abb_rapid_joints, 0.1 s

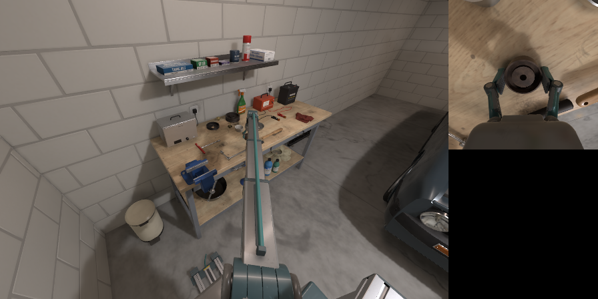R joints 42 88 272 271 3 -77 -15, 838 -692 22, 18 -10 -98, -46 -89 1, 64. Torso joints 690. Base. Camera 25 121 791, 64 -44 -63, -57 -82 0
MoveAbsJ [41.9,88.0,272.4,271.4,2.6,-76.6,-14.9], vmax, fine, tool0;
g_MoveTo 63.9;
Set_torso [690.2];
Set_base [0.0,0.0,0.0];

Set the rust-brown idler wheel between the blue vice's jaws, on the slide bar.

MoveAbsJ [41.8,88.3,272.0,271.0,2.7,-77.0,-14.9], vmax, fine, tool0;
g_MoveTo 47.6;
